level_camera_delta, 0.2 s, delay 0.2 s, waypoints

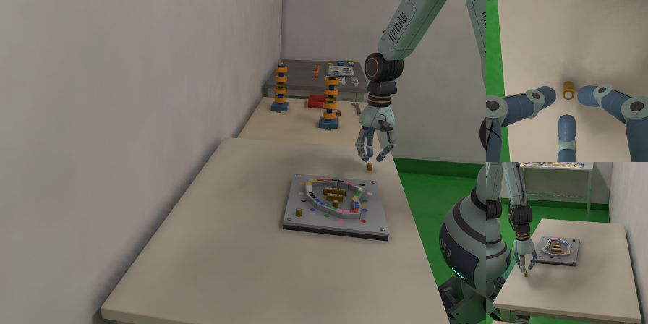R 369 438 1046, 1 100 -1, -82 1 57, 25, tips 0 -21 146, 18 10 147, -18 10 146. Base. Camera 484, 0 40 92, 100 0 0

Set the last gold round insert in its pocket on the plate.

R498524502500498500498t500502500i498499500m502499500 B499500500
